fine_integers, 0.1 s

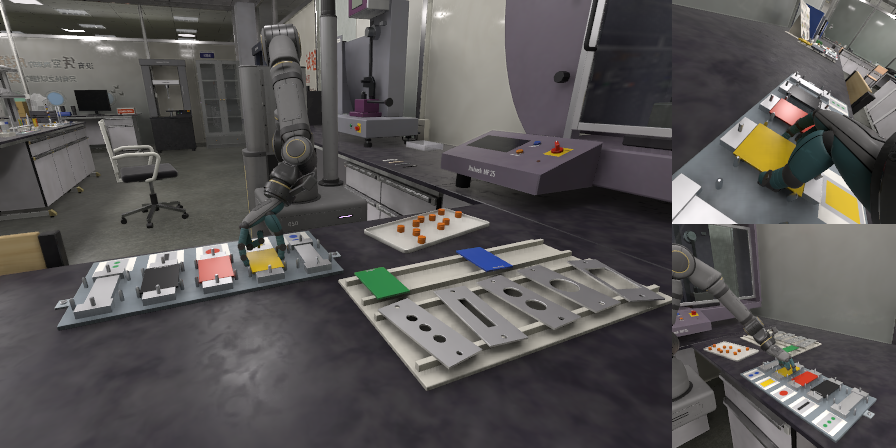R 445 -172 824, 34 2 -94, 0 -100 -2, 35, tips 13 6 104, 13 71 105, 6 37 53. Base. Camera 1055 -261 1112, -87 34 -35, 37 93 -1
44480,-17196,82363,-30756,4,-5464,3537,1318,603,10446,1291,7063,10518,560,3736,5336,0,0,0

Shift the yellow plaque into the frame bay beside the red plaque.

44467,-17178,82365,-30754,2,-5460,3932,1295,289,10445,1310,7351,10525,560,3686,5395,-3,-15,-2
